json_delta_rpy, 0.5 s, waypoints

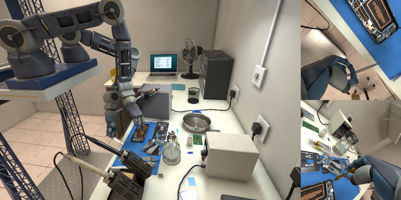R 627 -97 94, 12 -15 -98, 60 -77 19, 0, tips 20 36 102, 20 49 106, 4 40 102, -9 32 50. L 468 -118 24, 15 -94 -31, 10 -30 95, 0, tips 16 -31 90, 18 -42 92, 5 -37 55, -8 -35 49. Camera 813 -630 516, -21 87 -45, 98 20 -6

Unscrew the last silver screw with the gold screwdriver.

{"right": {"position": {"x": -2.7, "y": -2.9, "z": -1.8}, "rotation": {"roll": 0.3, "pitch": 0.1, "yaw": 48.2}, "thumb": {"thumb_x": -4.3, "thumb_y": 4.2, "thumb_z": -1.6}, "index": {"index_x": -1.7, "index_y": -7.4, "index_z": -2.7}, "middle": {"middle_x": 0.2, "middle_y": 1.0, "middle_z": 0.7}, "ring": {"ring_x": 0.0, "ring_y": -0.1, "ring_z": 0.0}}, "left": {"position": {"x": 0.0, "y": 0.2, "z": -0.2}, "thumb": {"thumb_x": 1.0, "thumb_y": -3.4, "thumb_z": -1.3}, "index": {"index_x": -1.4, "index_y": 3.5, "index_z": -2.8}, "middle": {"middle_x": 0.0, "middle_y": 0.0, "middle_z": -0.1}, "ring": {"ring_x": 0.0, "ring_y": 0.0, "ring_z": -0.1}}}
